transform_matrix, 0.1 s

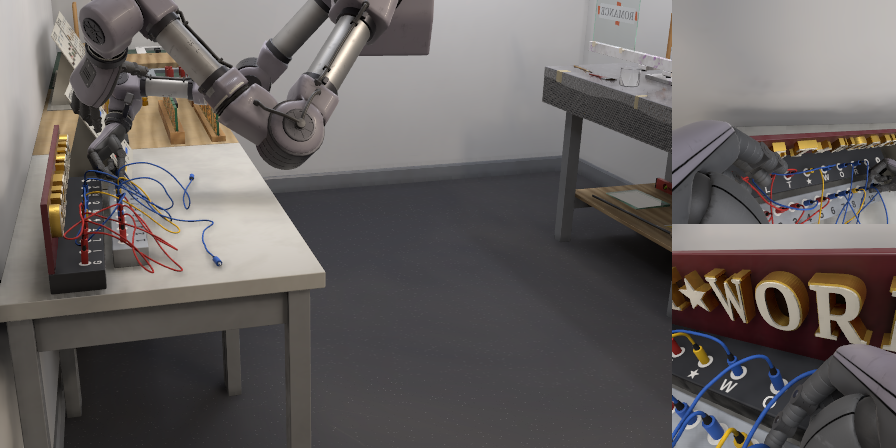R 583 -184 82, -42 55 -73, 90 38 -23, 0, tips 14 39 123, 21 53 124, 5 44 72, -11 40 64, -27 38 58. L 498 250 369, -33 -83 -46, -84 3 55, 96, tips 15 12 123, 26 -105 124, 5 -106 125, -16 -106 122, -40 -102 103. Base. Camera 244 1759 648, -8 -94 -34, -100 9 0
right matrix: -0.149 0.897 -0.416 0.583 0.748 0.377 0.546 -0.184 0.647 -0.229 -0.727 0.082; gripper: 0.000; thumb: 0.014 0.039 0.123; index: 0.021 0.053 0.124; middle: 0.005 0.044 0.072; ring: -0.011 0.040 0.064; little: -0.027 0.038 0.058
left matrix: 0.442 -0.836 -0.326 0.498 -0.562 0.025 -0.827 0.250 0.699 0.549 -0.458 0.369; gripper: 0.096; thumb: 0.015 0.012 0.123; index: 0.026 -0.105 0.124; middle: 0.005 -0.106 0.125; ring: -0.016 -0.106 0.122; little: -0.040 -0.102 0.103
base: 0.000 0.000 0.000

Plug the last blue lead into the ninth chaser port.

right matrix: -0.149 0.897 -0.416 0.583 0.748 0.378 0.546 -0.185 0.647 -0.229 -0.727 0.076; thumb: 0.017 0.058 0.115; index: 0.020 0.035 0.115; middle: 0.005 0.044 0.070; ring: -0.011 0.040 0.061; little: -0.027 0.038 0.056
left matrix: 0.442 -0.836 -0.326 0.498 -0.562 0.025 -0.827 0.250 0.699 0.549 -0.458 0.368
